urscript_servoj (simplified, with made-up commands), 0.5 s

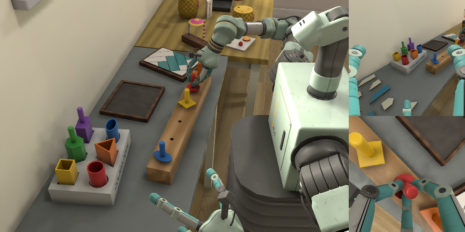R joints 114 111 -106 133 -122 86 -95, 322 -466 108, 46 10 -88, 6 -99 -8, 15, tips 0 -15 147, 14 8 146, -13 7 147. L joints -32 64 57 143 -75 47 -102, 344 260 301, 63 -77 -14, -69 -63 35, 142, tips 0 82 147, 71 -41 147, -71 -41 147. Torso joints 402. Base. Camera 332 760 943, 4 -77 -64, -100 -4 -2
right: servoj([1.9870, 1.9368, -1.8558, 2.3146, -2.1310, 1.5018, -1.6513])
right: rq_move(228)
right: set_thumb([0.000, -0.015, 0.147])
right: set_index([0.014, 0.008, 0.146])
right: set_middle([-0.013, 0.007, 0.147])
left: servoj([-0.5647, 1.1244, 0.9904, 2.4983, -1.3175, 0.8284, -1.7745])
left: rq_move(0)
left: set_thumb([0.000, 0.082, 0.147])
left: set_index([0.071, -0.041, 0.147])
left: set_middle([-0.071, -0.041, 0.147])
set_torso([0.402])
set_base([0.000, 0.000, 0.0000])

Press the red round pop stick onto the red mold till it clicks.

right: servoj([2.0011, 1.8577, -1.5594, 2.2743, -2.0518, 1.8026, -1.7470])
right: rq_move(255)
right: set_thumb([0.000, -0.003, 0.141])
right: set_index([0.001, 0.000, 0.139])
right: set_middle([0.003, -0.002, 0.138])
left: servoj([-0.5611, 1.1319, 0.9996, 2.4973, -1.3156, 0.8305, -1.7631])
set_torso([0.398])
set_base([0.000, 0.000, 0.0001])
